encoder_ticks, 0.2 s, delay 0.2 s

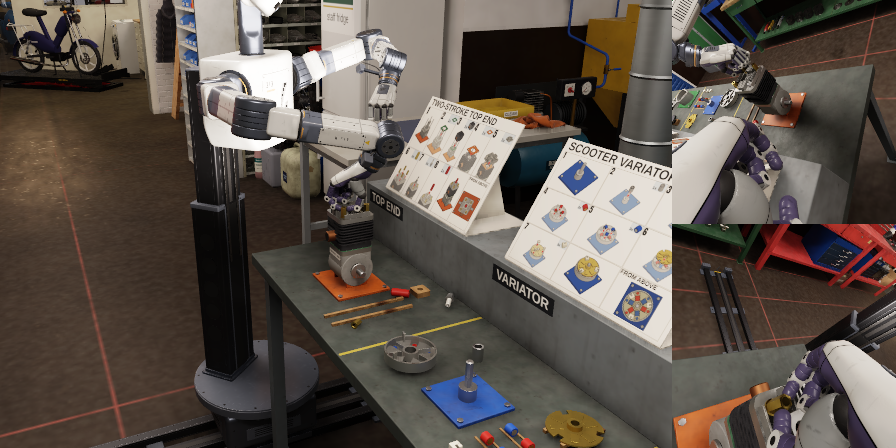R joints 93 44 -104 78 114 -111 -148, 498 -310 215, 0 1 -100, -100 -6 0, 2, tips 17 36 107, 18 62 109, 7 44 74, -10 40 66, -22 39 59. L joints 118 63 -112 125 122 -54 -34, 396 154 321, -1 0 -100, -7 100 0, 15, tips 17 -26 106, 17 -68 107, 7 -43 74, -10 -40 66, -22 -40 59. Torso joints 810. Base. Camera 1137 -1717 787, -40 84 -36, 91 43 -1
3106,2547,867,2933,3344,785,359,2,17,36,107,18,62,109,7,44,74,-10,40,66,-22,39,59,3395,2770,774,3469,3441,1432,1658,15,17,-26,106,17,-68,107,7,-43,74,-10,-40,66,-22,-40,59,810,0,0,2048

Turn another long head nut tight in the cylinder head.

3112,2556,861,2922,3373,801,405,1,18,36,105,19,58,107,7,44,74,-10,40,65,-21,39,59,3398,2768,775,3468,3443,1430,1660,15,17,-26,106,17,-68,107,6,-43,74,-10,-40,66,-21,-40,59,808,0,0,2048
